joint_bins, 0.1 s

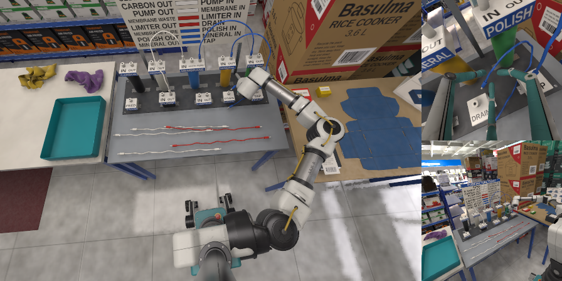R joints 102 49 -96 82 -125 59 18, 825 -312 873, 69 -17 -71, -68 -51 -53, 30, tips 0 -21 199, 19 11 200, -19 11 200. Torso joints 242. Base. Camera 156 -17 1739, 35 -5 -93, -16 -99 0

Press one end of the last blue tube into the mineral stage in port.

126 126 128 123 128 125 126 44 128 128 128 128 128 128 128 128 128 128 128 128 128
